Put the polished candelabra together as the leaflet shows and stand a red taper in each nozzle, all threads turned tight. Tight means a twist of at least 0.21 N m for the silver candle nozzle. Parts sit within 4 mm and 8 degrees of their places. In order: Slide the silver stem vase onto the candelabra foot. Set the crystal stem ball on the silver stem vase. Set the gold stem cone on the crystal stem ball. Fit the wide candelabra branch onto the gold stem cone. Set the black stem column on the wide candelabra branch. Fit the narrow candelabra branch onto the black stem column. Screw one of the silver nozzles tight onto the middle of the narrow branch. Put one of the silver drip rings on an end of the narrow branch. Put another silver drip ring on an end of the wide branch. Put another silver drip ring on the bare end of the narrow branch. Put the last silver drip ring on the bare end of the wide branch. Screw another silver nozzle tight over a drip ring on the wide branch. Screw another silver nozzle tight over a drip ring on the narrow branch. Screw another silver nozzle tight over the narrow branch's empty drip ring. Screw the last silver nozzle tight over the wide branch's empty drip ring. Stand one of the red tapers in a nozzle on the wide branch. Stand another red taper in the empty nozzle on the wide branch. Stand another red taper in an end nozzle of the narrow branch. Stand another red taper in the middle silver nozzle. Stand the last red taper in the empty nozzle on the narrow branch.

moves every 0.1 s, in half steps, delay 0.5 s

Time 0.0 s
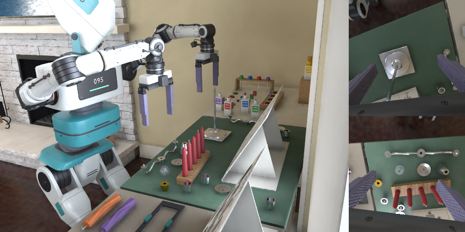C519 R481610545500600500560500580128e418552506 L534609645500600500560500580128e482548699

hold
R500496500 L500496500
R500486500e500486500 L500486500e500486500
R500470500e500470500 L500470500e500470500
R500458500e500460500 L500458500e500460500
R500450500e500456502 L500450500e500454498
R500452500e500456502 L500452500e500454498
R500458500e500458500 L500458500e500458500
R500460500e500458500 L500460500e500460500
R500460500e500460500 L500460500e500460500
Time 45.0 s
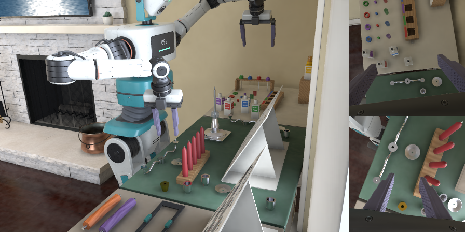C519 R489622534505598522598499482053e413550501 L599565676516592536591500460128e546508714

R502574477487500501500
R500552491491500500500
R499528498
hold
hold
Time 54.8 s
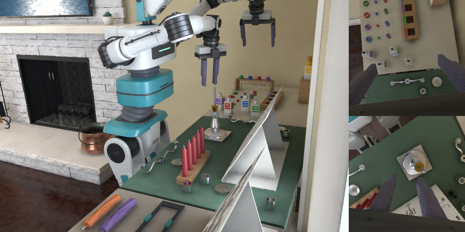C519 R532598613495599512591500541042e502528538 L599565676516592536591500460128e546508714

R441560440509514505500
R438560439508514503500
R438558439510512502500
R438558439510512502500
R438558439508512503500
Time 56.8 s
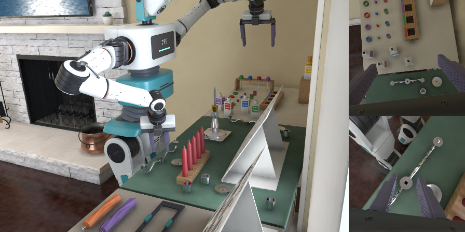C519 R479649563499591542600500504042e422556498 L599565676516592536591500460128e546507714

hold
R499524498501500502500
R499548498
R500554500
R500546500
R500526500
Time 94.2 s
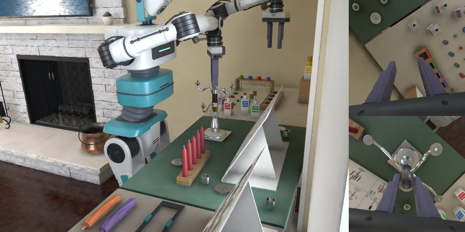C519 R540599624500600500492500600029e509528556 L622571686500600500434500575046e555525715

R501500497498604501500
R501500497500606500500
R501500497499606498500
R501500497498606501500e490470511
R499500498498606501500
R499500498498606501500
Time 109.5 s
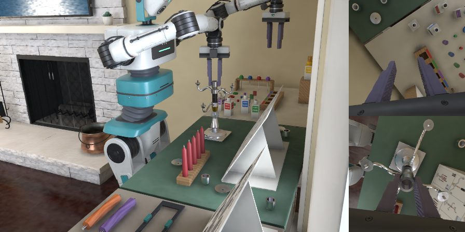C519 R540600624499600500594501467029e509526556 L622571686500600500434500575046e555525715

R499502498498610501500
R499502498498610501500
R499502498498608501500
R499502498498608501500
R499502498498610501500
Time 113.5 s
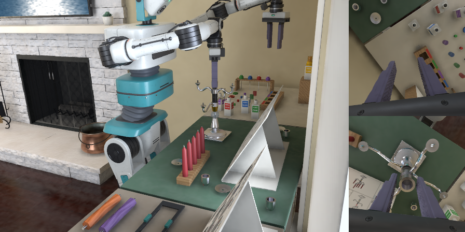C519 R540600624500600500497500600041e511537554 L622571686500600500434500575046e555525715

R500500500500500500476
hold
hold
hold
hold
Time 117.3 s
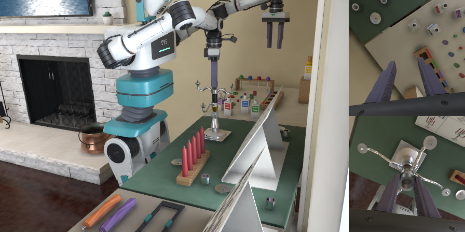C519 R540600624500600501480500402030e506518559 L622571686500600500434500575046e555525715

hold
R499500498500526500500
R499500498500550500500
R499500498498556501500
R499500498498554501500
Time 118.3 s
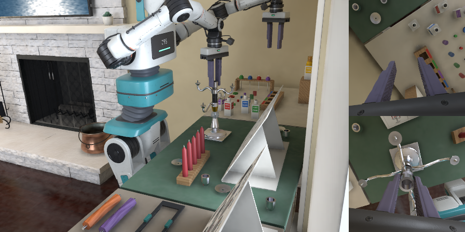C519 R540600624499600500419500442028e503512562 L622571686500600500434500575046e555525715

R501500497497558499500
R499500498500554500500
R499500503500532500500
R500500500
R500500500500502500500
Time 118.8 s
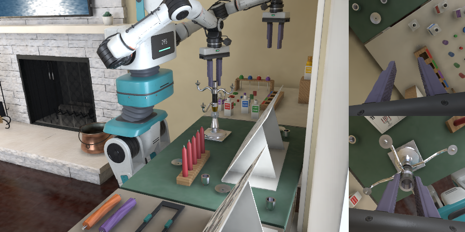C519 R540600624500600500408500460030e502510563 L622571686500600500434500575046e555525715

hold
R500500500500502500514
hold
R500500500500500500500
hold
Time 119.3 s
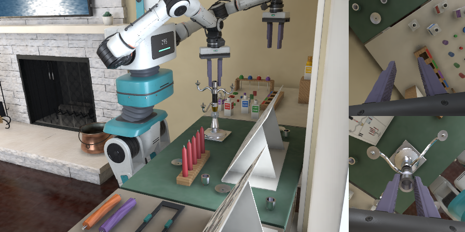C519 R540601624500600500401500490029e501507566 L622571686500600500434500575046e555525715

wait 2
R500478500
R499456498500500500534
R495460480500494500500
R490476456500488500500
R482494429500480500500
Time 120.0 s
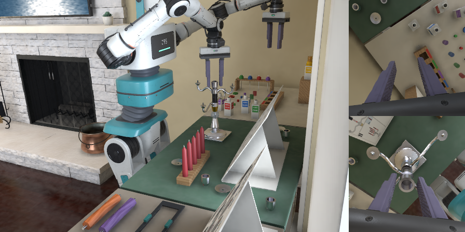C519 R540601624500600500400500490043e501507566 L622571686500600500434500575046e555525715

R471510410500472500500
R462526405501470502500
R456536408501470502500
R453544414498470501500
R450550417498470501500
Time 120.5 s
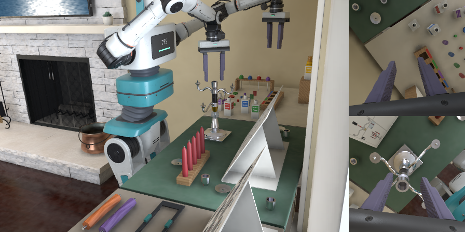C519 R539593617500600500401500484069e497504561 L622571686500600500434500575046e555525715

R450556422500468500500
R447562425500470500500
R447564430498470501500
R448568436498470501500e467528454
R449572440498470501500e470538455
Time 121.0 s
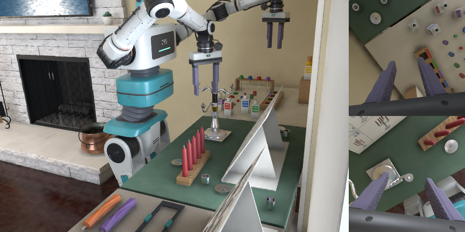C519 R527602592500600500410500456077e488506537 L622571686500600500434500575046e555525715

R449574442498468501500e466566441
R450578446500468500500e458592434
R452584450500470500500e454604440
R455588457498472501500e455606452
R464586466499472498500e452602465
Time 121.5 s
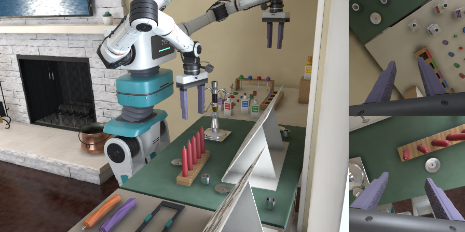C519 R512620573500600501427500432077e477514519 L622571686500600500434500575046e555525715

R476570478499480498500e463578478
R488552488497490499500e484554490
R496528495498496501500
hold
hold
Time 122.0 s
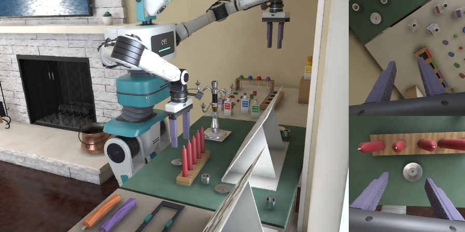C519 R499643559499600501450500413077e465539503 L622571686500600500434500575046e555525715

hold
hold
R502520499
R504540498
R502542499
R500534500
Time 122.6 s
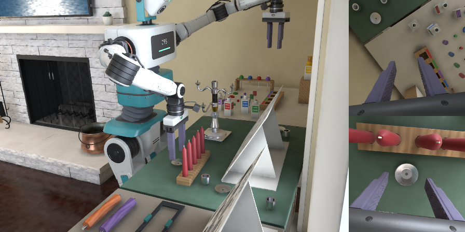C519 R497653557499600500457500410077e461552500 L622571686500600500434500575046e555525715

R500520500e498520501
hold
R500500500
R501500502499500498472
hold
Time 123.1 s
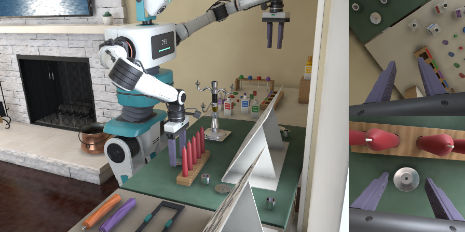C519 R497660557499600500457500410077e462556501 L622571686500600500434500575046e555525715

R500500500
hold
hold
hold
hold
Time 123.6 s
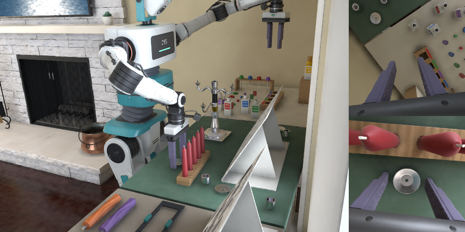C519 R497662557500600500457500410077e462558501 L622571686500600500434500575046e555525715

R500500500500500500492
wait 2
R500478500
R502456504
R506440517
R513430532
R519420544501500502500e537456513
R521414554
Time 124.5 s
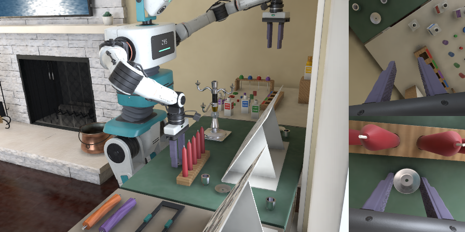C519 R497662557500600500457500410055e462558501 L622571686500600500434500575046e555525715

R522412560
R521414563
R520416566
R520418570e557448546
R519422573e556446553
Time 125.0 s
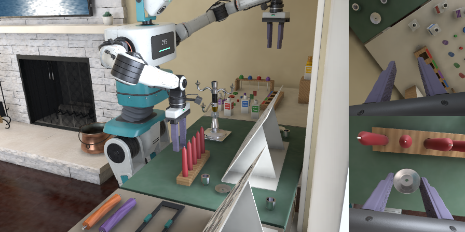C519 R500644563500600500457500410055e466550502 L622571686500600500434500575046e555525715

R520424575
R519428577
R518432580
R517436587
R516440590
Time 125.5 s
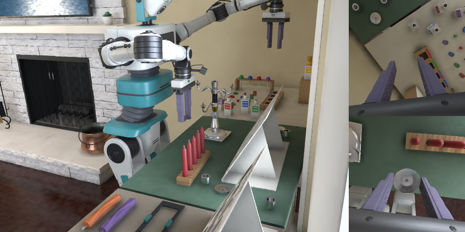C519 R506620581500600500457500410055e482537512 L622571686500600500434500575046e555525715

R513448593
R512456596
R509468600501500497500
R508480598
R504494580
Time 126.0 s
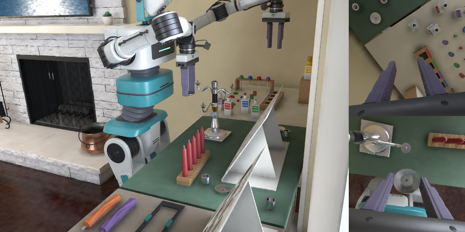C519 R511600603499600500457500410055e496524531 L622571686500600500434500575046e555525715

R501506553
R500508524
R501504506
hold
hold
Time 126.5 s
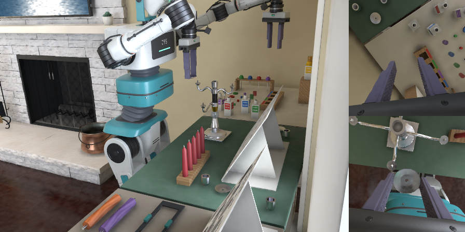C519 R514590630500600499457499410055e505517556 L622571686500600500434500575046e555525715

R502500499
R505502497
R507504497
R509504496
R509502496
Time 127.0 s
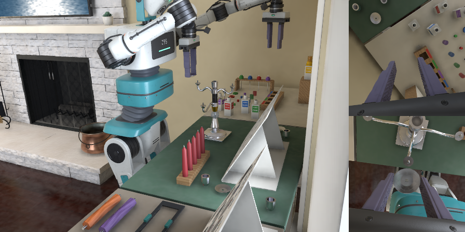C519 R514591638501600500457500410055e506517563 L622571686500600500434500575046e555525715

R509502496
R509504496
R510504498
R510504498
R509504496
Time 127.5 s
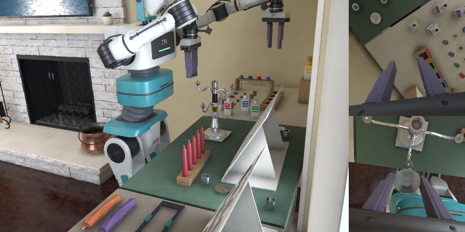C519 R516591637501600500457500410055e506517563 L622571686500600500434500575046e555525715

R509504496
R509504496
R509504496
R509504496
R510504498
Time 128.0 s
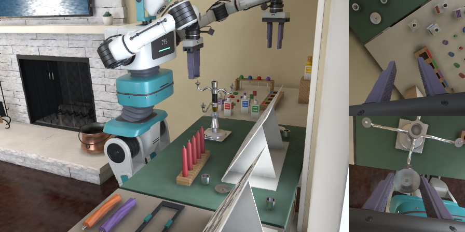C519 R518592636500600500457500410055e507518562 L622571686500600500434500575046e555525715

R508504498
R507506497
R504508498
R502510499
R500510500
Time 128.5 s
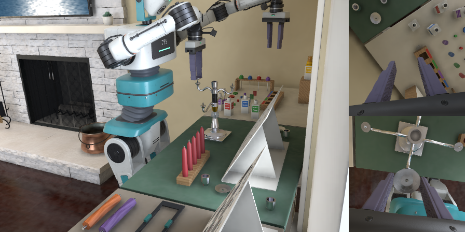C519 R521594635501600500457500410055e507519561 L622571686500600500434500575046e555525715

R500510500
R500510500
R500510500
hold
hold
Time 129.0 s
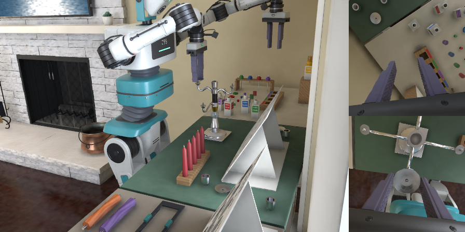C519 R522596634500600500457500410055e508520561 L622571686500600500434500575046e555525715

hold
R500500500500500500514
hold
hold
hold
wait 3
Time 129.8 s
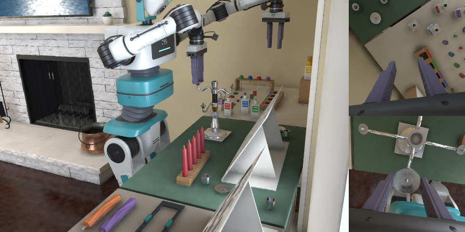C519 R522598634501600500457500410055e508521561 L622571686500600500434500575046e555525715

hold
R499478498501500502508
R501458488
R507460459500496500500
R511472429500492500500
R513490405500484500500
R515506396500478500500
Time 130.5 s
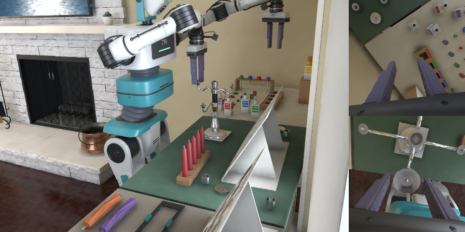C519 R522597634500600500457500410069e508521561 L622571686500600500434500575046e555525715

R516516393498476501500
R516522393498474501500
R514528394498474501500
R513532397498474501500
R514534398500474500500
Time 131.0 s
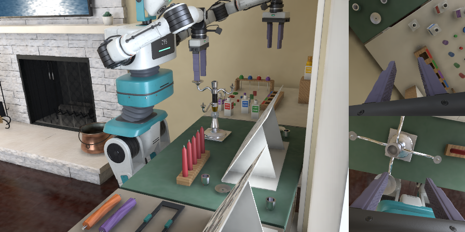C519 R524590617500600501466501406077e503520547 L622571686500600500434500575046e555525715

R514538398500474500500
R512540399497474499500
R512542399497474499500
R511546402500474500500
R511548402500474500500e453526467
